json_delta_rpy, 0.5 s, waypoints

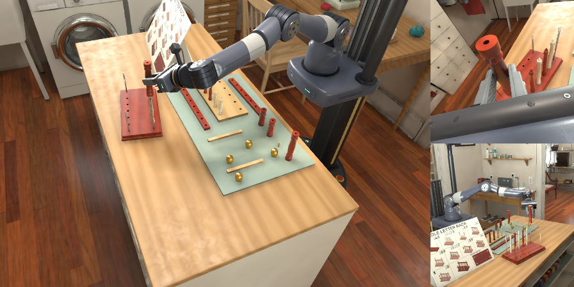R 821 47 245, 53 -74 -42, -82 -58 -1, 23. Base. Camera 1029 966 891, -32 -63 -71, -91 41 4

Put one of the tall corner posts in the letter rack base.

{"arm": {"position": {"x": 0.8, "y": 0.0, "z": -9.5}, "rotation": {"roll": 0.0, "pitch": 0.1, "yaw": 0.0}, "grip": 0.00}, "base": {"forward": 0.0, "left": 0.7, "turn_left": 0.0}}
